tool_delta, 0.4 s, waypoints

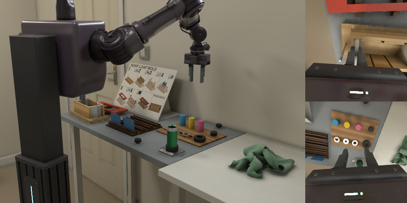R 204 298 1538, 0 100 0, 85 0 -53, 43. L -407 497 1887, -1 100 0, 61 0 -80, 7. Base. Camera 570, 0 25 97, 100 0 0

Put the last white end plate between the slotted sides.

R499500499 L500501502500500501511 B500500500
